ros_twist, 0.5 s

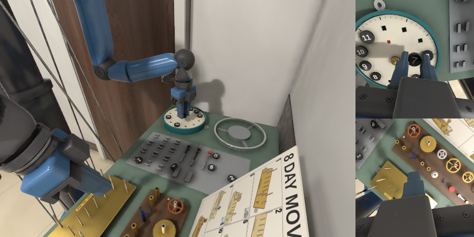R 345 -219 189, 34 31 -89, 67 -74 0, 0. L 378 240 74, -1 -1 -100, -52 -86 1, 24. Base. Camera 544 -371 477, -25 79 -56, 96 29 -2

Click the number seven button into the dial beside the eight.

right_twist: {linear: {x: 0.000, y: 0.000, z: 0.000}, angular: {x: 0.00, y: 0.00, z: 0.00}}
right_gripper: {position: 0.000}
left_twist: {linear: {x: -0.110, y: 0.164, z: -0.003}, angular: {x: 0.02, y: 0.02, z: 0.67}}
left_gripper: {position: 0.000}
cmd_vel: {linear: {x: 0.000, y: 0.000}, angular: {z: 0.000}}
